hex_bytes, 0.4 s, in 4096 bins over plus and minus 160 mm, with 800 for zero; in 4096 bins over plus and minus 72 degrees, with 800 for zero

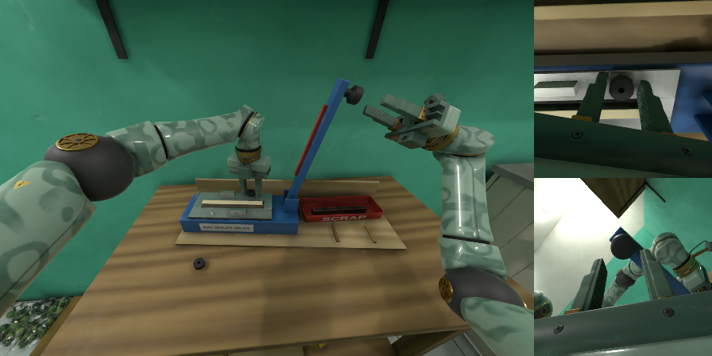R 225 83 378, -92 -37 11, -12 55 82, 40. L -48 345 432, 0 100 1, 96 0 -28, 35. Base. Head 1 34. Camera 434, 0 56 83, 100 0 0

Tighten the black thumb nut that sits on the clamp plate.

800800800800800800A357FC8028028017FC2DFAE8800800800800800
